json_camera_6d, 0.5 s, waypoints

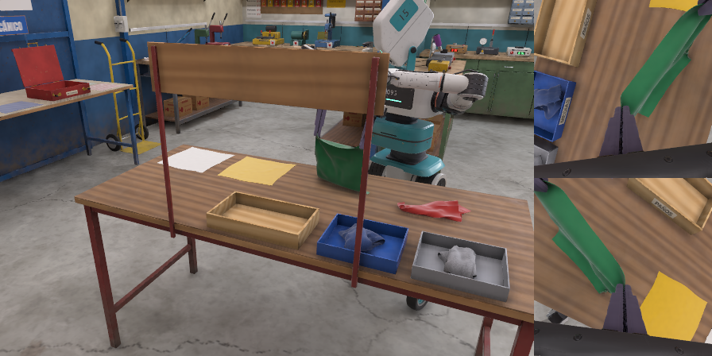R 209 -186 1746, -18 97 17, -98 -18 -1, 2. L 364 -122 1591, -23 94 23, 2 -23 97, 2. Base. Camera 1523, 0 -92 -39
{"right": {"position": [0.209, -0.186, 1.746], "rotation": [-0.017, 0.168, -0.986, -0.984, -0.180, -0.014], "gripper": 0.002}, "left": {"position": [0.364, -0.122, 1.591], "rotation": [-0.972, -0.232, -0.037, 0.018, -0.232, 0.973], "gripper": 0.002}, "base": [0.000, 0.000, 0.000]}

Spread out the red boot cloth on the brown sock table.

{"right": {"position": [0.171, -0.131, 1.731], "rotation": [-0.021, 0.189, -0.982, -0.982, -0.188, -0.015], "gripper": 0.004}, "left": {"position": [0.325, -0.066, 1.576], "rotation": [-0.977, -0.212, -0.033, 0.015, -0.219, 0.976], "gripper": 0.000}, "base": [0.000, 0.000, 0.000]}
